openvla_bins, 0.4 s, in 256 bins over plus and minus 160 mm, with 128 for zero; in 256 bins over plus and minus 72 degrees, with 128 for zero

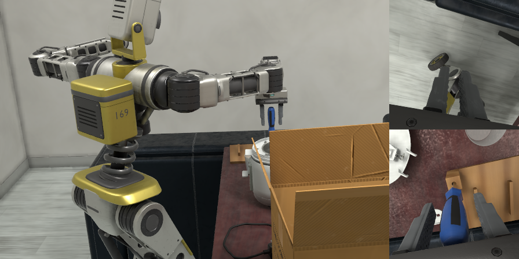R 278 -29 2024, 7 94 34, -100 5 6, 51. L -265 -129 2152, 6 94 33, 100 -4 -7, 15. Base. Camera 817, -7 -94 -33

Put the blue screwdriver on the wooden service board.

128 128 128 128 128 128 152 128 128 128 128 128 128 34 128 128 128
